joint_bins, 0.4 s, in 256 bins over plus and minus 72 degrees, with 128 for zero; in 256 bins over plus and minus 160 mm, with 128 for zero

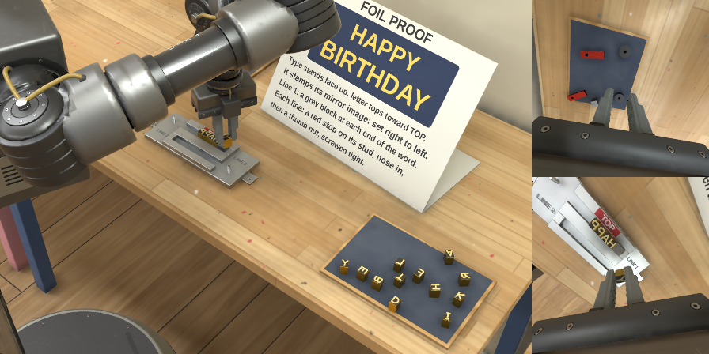R joints 103 2 -115 113 -63 3 -67, 417 -38 79, 0 0 -100, 100 -8 0, 15. L joints 109 31 -123 93 -66 15 -95, 563 281 123, 0 0 -100, -91 -41 0, 23. Torso joints 768. Base. Camera -10 -1035 1055, 32 63 -71, 89 -45 1

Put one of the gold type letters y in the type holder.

127 108 128 113 131 133 96 0 128 128 128 128 128 128 128 53 129 128 128 128
